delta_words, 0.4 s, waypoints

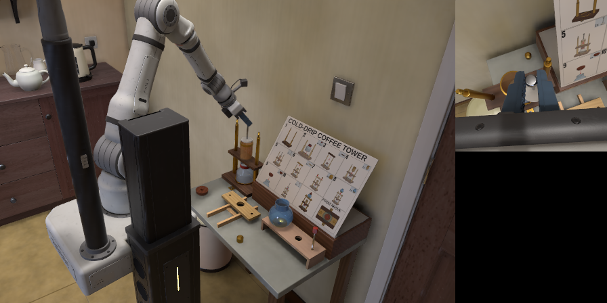R 94 602 1304, 61 76 22, 34 0 -94, 14. Base. Camera 929, 1 49 87, 100 -3 0

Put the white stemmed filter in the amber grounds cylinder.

R right 3 down 16 away 46 tipaway 0 close 4 B499500500
